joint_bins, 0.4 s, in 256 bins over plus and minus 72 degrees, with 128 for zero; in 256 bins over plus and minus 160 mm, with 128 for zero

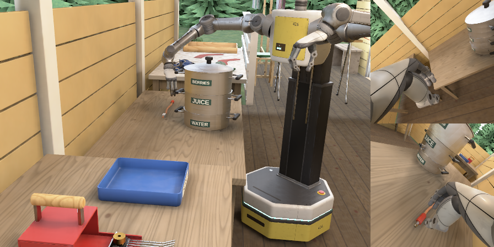R joints 23 87 -50 84 137 -49 -88, 470 -575 70, 2 2 -100, 46 89 3, 34, tips 14 25 134, 26 76 135, 7 75 136, -11 43 71. L joints 42 94 -29 115 100 -60 1, 580 420 393, 0 0 -100, -82 57 0, 32, tips 15 -27 134, 25 -75 135, 6 -75 136, -11 -75 131. Torso joints 726. Base. Camera 1866 1323 660, -59 -74 -32, -79 61 2

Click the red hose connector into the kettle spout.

136 139 104 152 104 175 191 85 128 128 128 128 128 128 128 128 128 128 128 128 128 128 128 128 128 128 128 77 128 128 128 128 128 128 128 128 128 128 128 128 128 128 128 128
